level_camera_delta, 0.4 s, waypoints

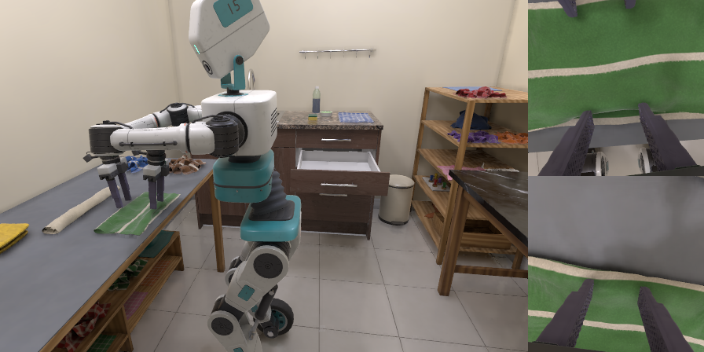R -576 526 1154, 10 99 -1, 10 0 99, 56. L -437 526 1139, -14 99 3, 10 -2 99, 57. Base. Camera 1351, -1 35 94, 100 2 0

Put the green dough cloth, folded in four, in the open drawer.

R499520499500500500500 L497520501500500500500 B500500500
